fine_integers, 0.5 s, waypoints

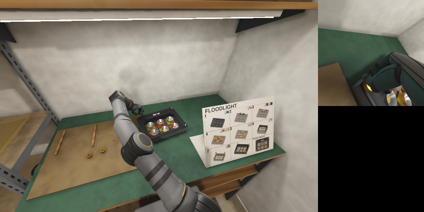R 630 80 74, -1 0 -100, 37 -93 0, 0, tips 21 39 100, 17 45 103, 4 52 104. Base. Camera 24 133 620, 75 -25 -62, -31 -95 0
63011,7991,7405,-30864,-5841,114,0,2125,3907,9979,1732,4474,10276,362,5248,10432,0,0,0

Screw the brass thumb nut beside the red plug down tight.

62884,7945,7486,-30896,-5873,87,2567,1297,1732,10392,1747,6211,10510,323,6347,10499,-7,-81,1
